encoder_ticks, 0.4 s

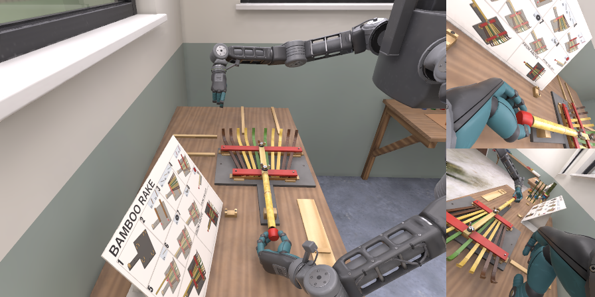R joints 68 20 -52 46 89 -84 -73, 665 -152 180, 0 0 -100, 0 100 0, 25, tips 16 19 106, 16 75 108, 6 43 74, -10 40 66. L joints 23 56 -39 51 143 -68 -8, 500 432 40, -13 -96 -23, -90 2 43, 22, tips 15 -26 124, 24 -64 126, 6 -63 125, -10 -43 56. Torso joints 397. Base. Camera 621 937 650, 3 -84 -54, -100 -4 0
2822,2276,1458,2572,3066,1088,1222,25,16,19,106,16,75,108,6,43,74,-10,40,66,2308,2690,1605,2625,3669,1277,1959,22,15,-26,124,24,-64,126,6,-63,125,-10,-43,56,397,0,0,2048

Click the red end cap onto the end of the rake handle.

2823,2276,1458,2572,3066,1088,1222,25,16,19,106,16,75,108,6,43,75,-10,40,66,2311,2691,1602,2631,3664,1281,1959,7,18,-53,115,22,-49,121,6,-51,120,-10,-43,56,397,0,0,2048
